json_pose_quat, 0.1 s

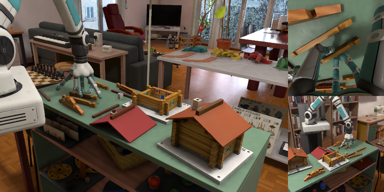R 407 363 25, 0 0 -100, 78 63 0, 25, tips 0 -20 147, 113 -36 129, 12 17 147, -12 17 147, -113 -37 129. Base. Camera 87 -694 470, 49 78 -39, 85 -52 3
{"arm": {"position": [0.407, 0.363, 0.025], "rotation": [0.002, -0.433, -0.901, 0.001], "gripper": 0.025, "thumb": [0.000, -0.020, 0.147], "index": [0.113, -0.036, 0.129], "middle": [0.012, 0.017, 0.147], "ring": [-0.012, 0.017, 0.147], "little": [-0.113, -0.037, 0.129]}, "base": [0.000, 0.000, 0.000]}

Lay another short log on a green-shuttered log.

{"arm": {"position": [0.408, 0.363, 0.022], "gripper": 0.015, "thumb": [0.000, -0.016, 0.147], "middle": [0.009, 0.013, 0.147], "ring": [-0.009, 0.013, 0.147], "little": [-0.112, -0.037, 0.129]}}
